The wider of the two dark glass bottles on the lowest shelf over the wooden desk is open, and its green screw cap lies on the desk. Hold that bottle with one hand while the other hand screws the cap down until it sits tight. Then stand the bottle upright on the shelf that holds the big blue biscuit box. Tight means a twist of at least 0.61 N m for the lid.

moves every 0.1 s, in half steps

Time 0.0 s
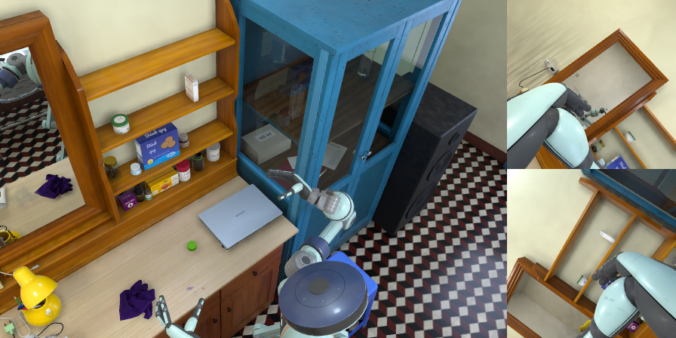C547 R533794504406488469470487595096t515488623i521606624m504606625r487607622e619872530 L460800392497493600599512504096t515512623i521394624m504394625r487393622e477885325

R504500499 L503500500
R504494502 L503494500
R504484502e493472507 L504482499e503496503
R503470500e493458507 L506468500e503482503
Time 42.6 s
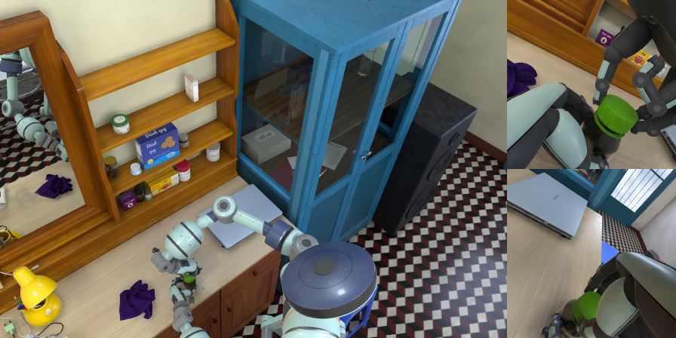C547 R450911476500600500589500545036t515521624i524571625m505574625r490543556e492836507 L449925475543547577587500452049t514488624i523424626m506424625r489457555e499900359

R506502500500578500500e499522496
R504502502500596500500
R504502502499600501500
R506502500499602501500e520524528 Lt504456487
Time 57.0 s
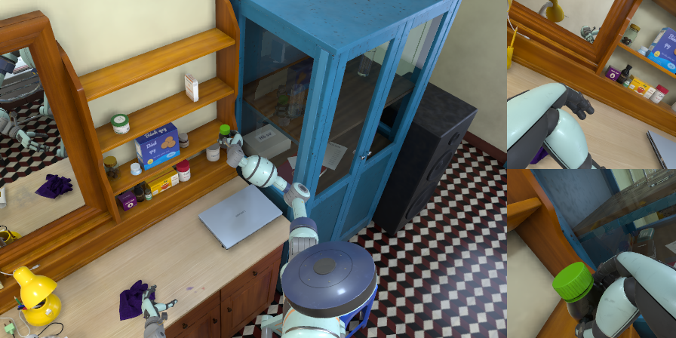C547 R481839616436543563569497572048t515517624i524580625m506581625r490542556e568857546 L431890442543547577587500451086t515504624i524403625m506403625r490460566e488886334

hold
hold
hold
R494498502
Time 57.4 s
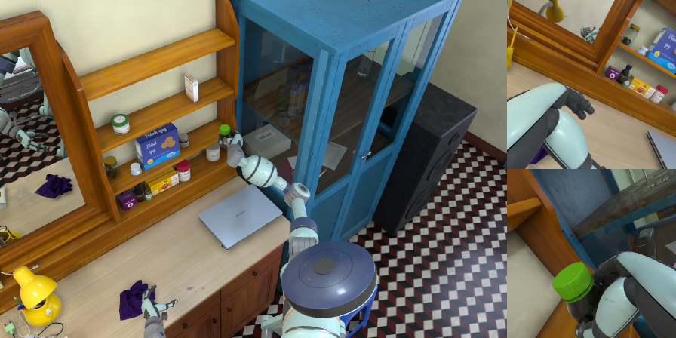C547 R481839616436543563569497572048t515517624i524580625m506581625r490542556e568857546 L431890442543547577587500451086t515504624i524403625m506403625r490460566e488886334

R484498512500498500500
R476498521
R476498530499500499500e486368515
R484496536500502497500e481338509
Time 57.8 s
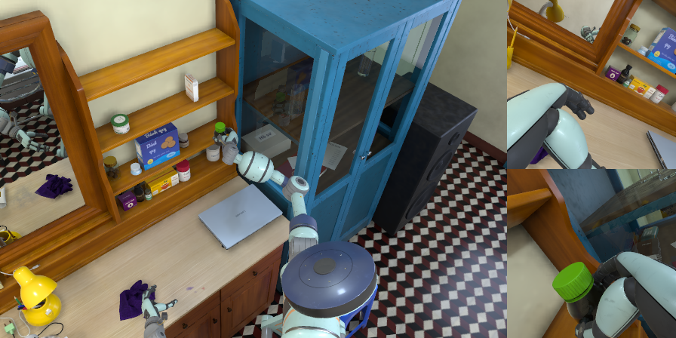C547 R474840621436544563569497572048t515517624i524580625m506581625r490542556e565845548 L431890442543547577587500451086t515504624i524403625m506403625r490460566e488886334

R485494537e465320494
R470492532e435334480
R467490535e408380472
R454498535
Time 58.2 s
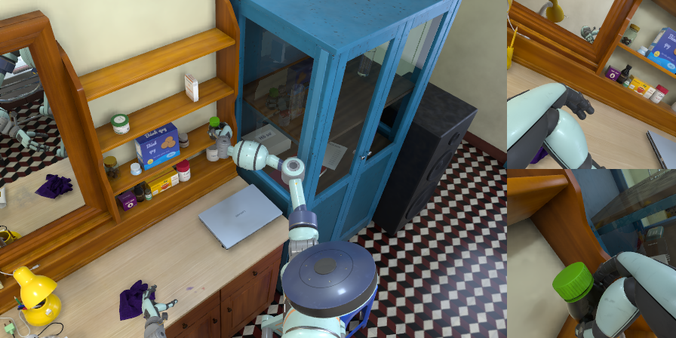C547 R468840630437544564570496572048t515517624i524580625m506581625r490542556e557818546 L431890442543547577587500451086t515504624i524403625m506403625r490460566e488886334

R451504538
R457510533497498500500
R470516521
R488518508
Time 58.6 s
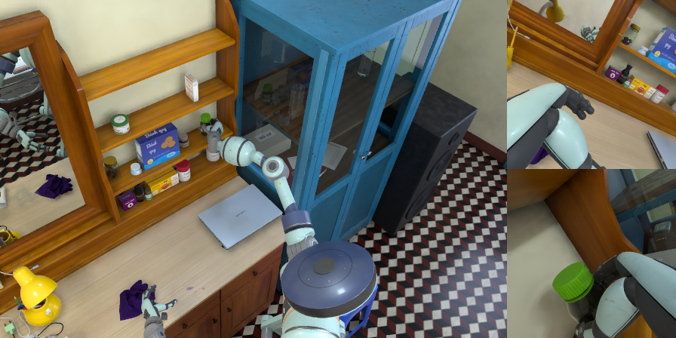C547 R457843638436545563569497572048t515517624i524580625m506581625r490542556e540814541 L431890442543547577587500451086t515504624i524403625m506403625r490460566e488886334

R501518499
R510514496
R510508496
R510504496
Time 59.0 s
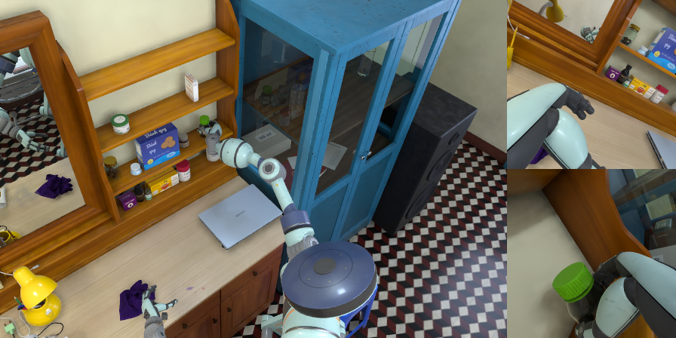C547 R457847639436545563569497572048t515517624i524580625m506581625r490542556e538815541 L431890442543547577587500451086t515504624i524403625m506403625r490460566e488886334

R509500495
hold
hold
hold
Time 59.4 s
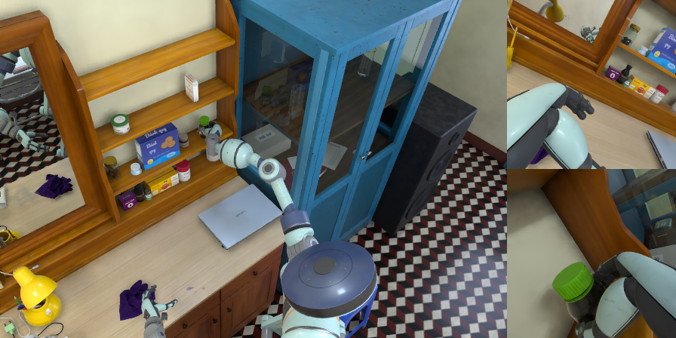C547 R457847639436545563569497572048t515517624i524580625m506581625r490542556e538816541 L431890442543547577587500451086t515504624i524403625m506403625r490460566e488886334

hold
hold
R510494496
hold
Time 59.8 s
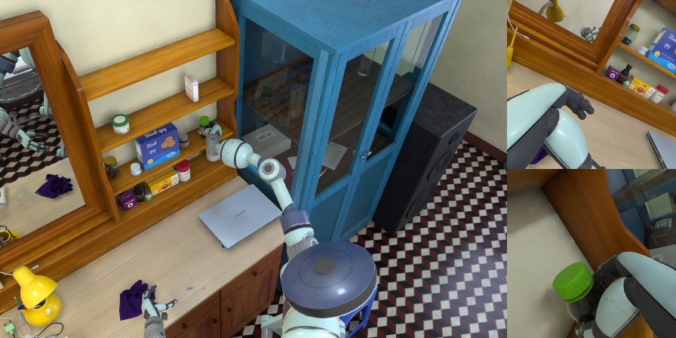C547 R457847639436545562569497572048t515517624i524580625m506581625r490542556e538816541 L431890442543547577587500451086t515504624i524403625m506403625r490460566e488886334

hold
hold
R509500495
R509502495
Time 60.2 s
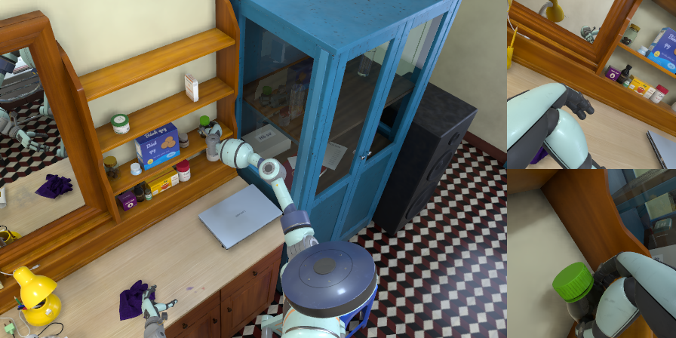C547 R457847639436545563569497572048t515517624i524580625m506581625r490542556e538816541 L431890442543547577587500451086t515504624i524403625m506403625r490460566e488886334

hold
hold
R509498498t502526494i498486498m500484496r500501500
R509496498t501509499i499495500m500494499
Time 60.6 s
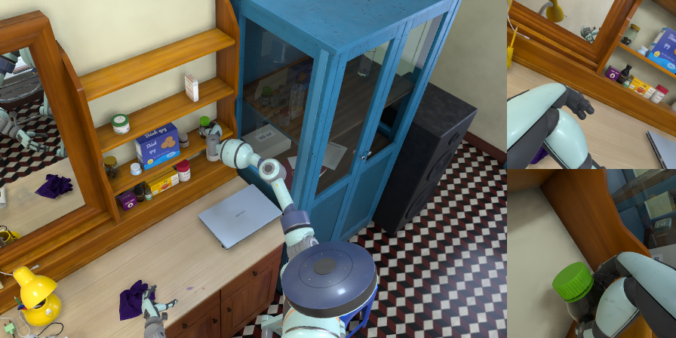C547 R457848639436545563569497572048t516517624i524580625m506581625r490542556e538816541 L431890442543547577587500451086t515504624i524403625m506403625r490460566e488886334

Rt499500500i500501500m500501500r500499500
Rt500499500r500499500
Ri501501500m500501500
R509496495
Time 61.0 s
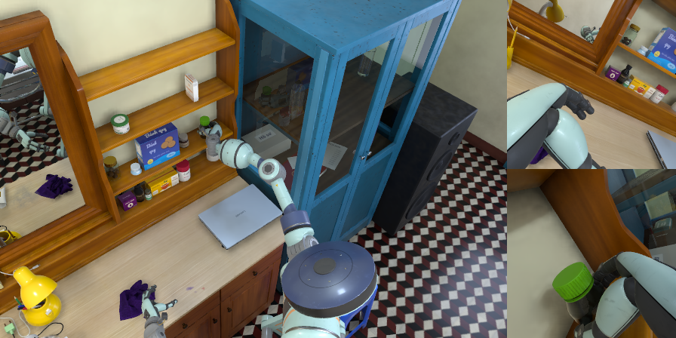C547 R457848639436545562569497572053t515514624i524582625m506583625r490542556e538816541 L431890442543547577587500451086t515504624i524403625m506403625r490460566e488886334

Rt500498500i500503500m500503500
Rt500492500i500507500m500507500r500499503
Rt500488500i500510500m500510500r500499505
Rt500488500i500510500m500510500r500499507
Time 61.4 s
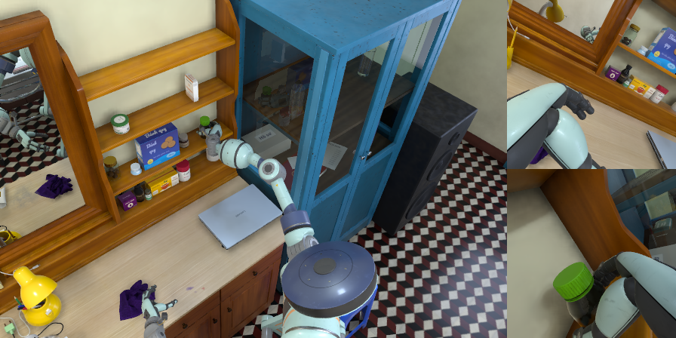C547 R457848639436545563569497572066t515508624i524589625m506590626r490541559e538816541 L431890442543547577587500451086t515504624i524403625m506403625r490460566e488886334

Rt500491500i500508500m500508500r500499506
Ri500503500m500503500r500500504
Rr500500503
Ri500498500m500498500
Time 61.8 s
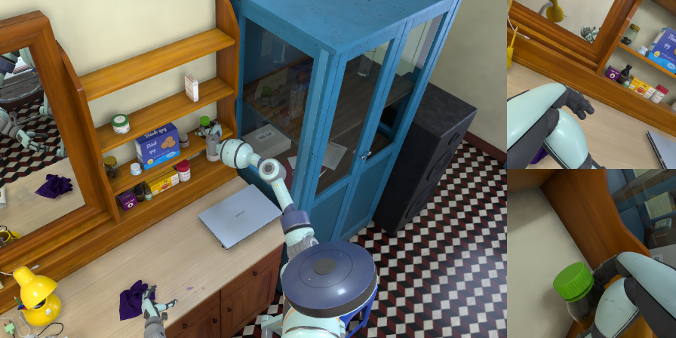C547 R457848639436545563569497572082t515499624i524595625m506597626r490540565e538816541 L431890442543547577587500451086t515504624i524403625m506403625r490460566e488886334

hold
hold
hold
R516494491
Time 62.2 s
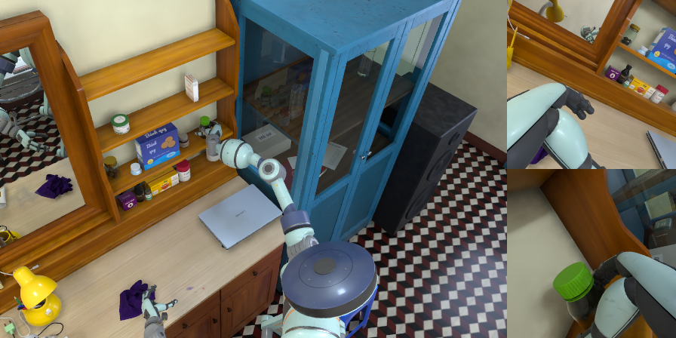C547 R457848639436545563569497572081t515499624i524594625m506595626r490540566e538816541 L431890442543547577587500451086t515504624i524403625m506403625r490460566e488886334

R527492482
R543490470
R556488461
R564488454e565528520
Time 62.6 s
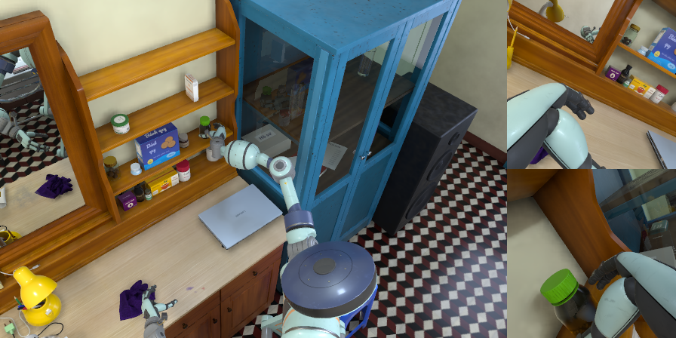C547 R463846633436545562569497572081t515499624i524594625m506595626r490540566e551817545 L431890442543547577587500451086t515504624i524403625m506403625r490460566e488886334

R567488449e568570523
R569490445500500497500e560606519
R569490442
R567490440500498500500
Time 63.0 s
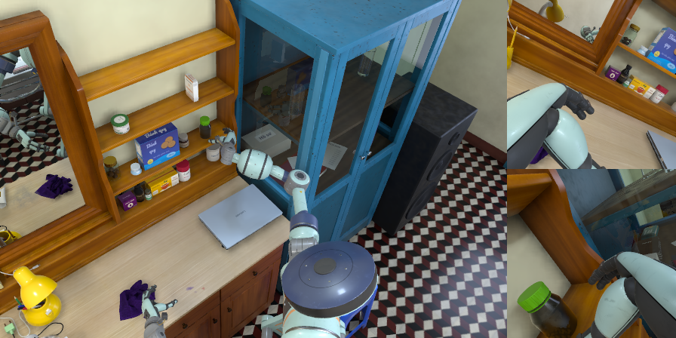C547 R475844621437545563569497572081t515499624i524594625m506595626r490540566e567843548 L431890442543547577587500451086t515504624i524403625m506403625r490460566e488886334

R566488439
R553488451
R537492467
R519496483500500500500
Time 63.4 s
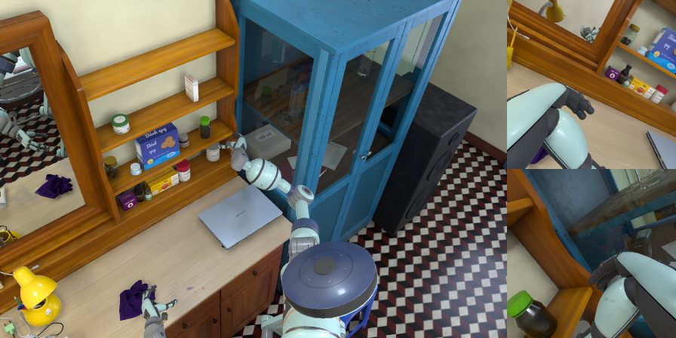C547 R486841611436545562568497573081t515499624i524594625m506595626r490540566e572861545 L431890442543547577587500451086t515504624i524403625m506403625r490460566e488886334

hold
R503500500
hold
hold
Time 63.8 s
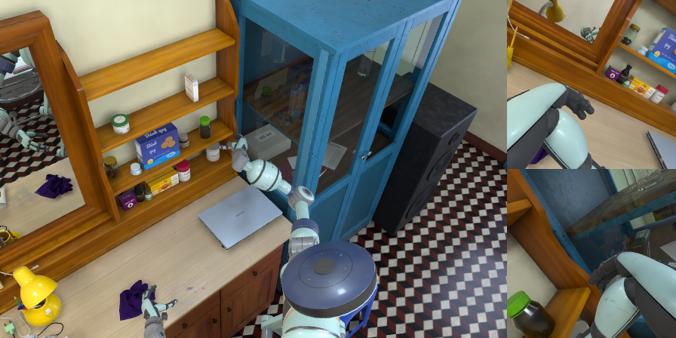C547 R487841611436545563569497573081t515499624i524594625m506595626r490540566e573861545 L431890442543547577587500451086t515504624i524403625m506403625r490460566e488886334

R504498499500500500500
hold
hold
hold
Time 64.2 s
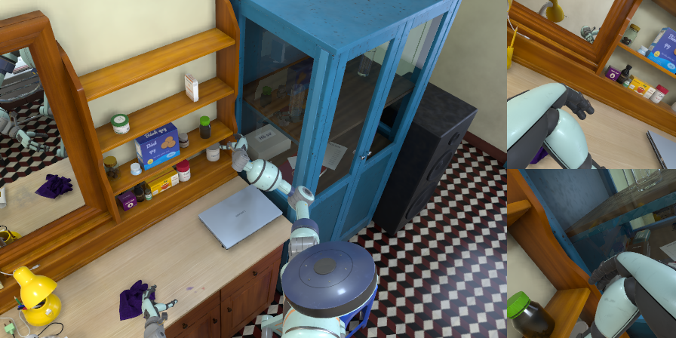C547 R487841611436545563569497572081t515499624i524594625m506595626r490540566e573861545 L431890442543547577587500451086t515504624i524403625m506403625r490460566e488886334

hold
hold
hold
hold
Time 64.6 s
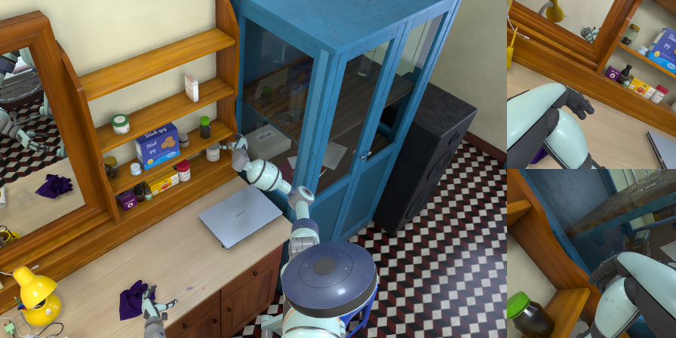C547 R487841611436545563569497572081t515499624i524594625m506595626r490540566e573861545 L431890442543547577587500451086t515504624i524403625m506403625r490460566e488886334

hold
hold
hold
hold
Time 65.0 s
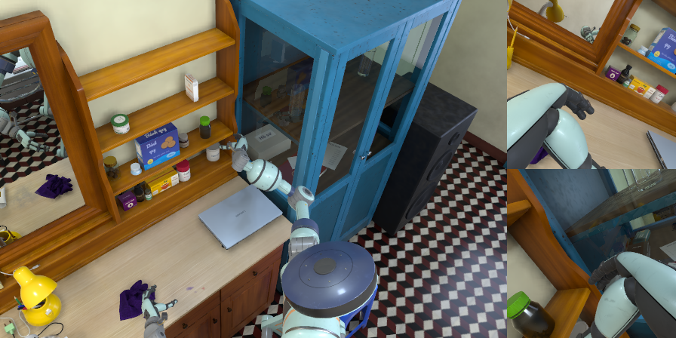C547 R487841611436545563569497572081t515499624i524594625m506595626r490540566e573861545 L431890442543547577587500451086t515504624i524403625m506403625r490460566e488886334

hold
hold
hold
hold
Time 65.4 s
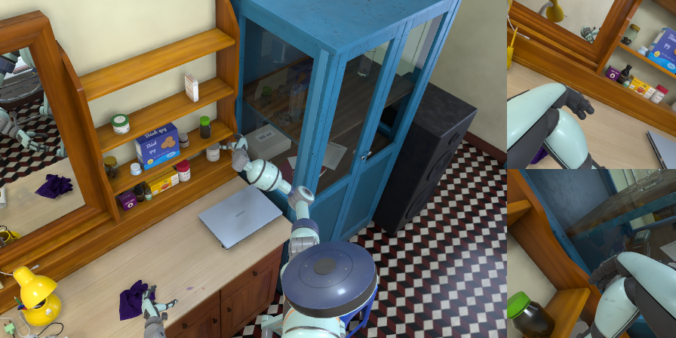C547 R487841611436545563569497572081t515499624i524594625m506595626r490540566e573861545 L431890442543547577587500451086t515504624i524403625m506403625r490460566e488886334

done
